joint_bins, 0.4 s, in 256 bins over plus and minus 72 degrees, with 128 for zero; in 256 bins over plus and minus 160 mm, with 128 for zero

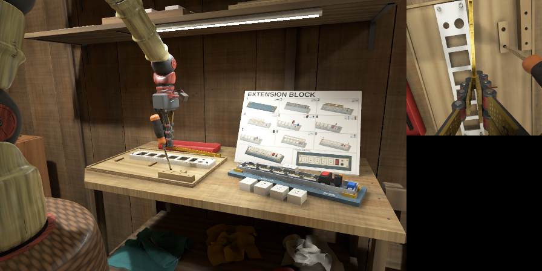R joints -20 18 30 80 -1 51 -78, 617 210 895, 1 -1 -100, -99 -16 -1, 6. Torso joints 140. Base. Camera -48 -530 1130, 74 64 -21, 65 -76 -2

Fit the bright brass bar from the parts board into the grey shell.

146 128 128 128 129 128 114 0 128 128 128 128
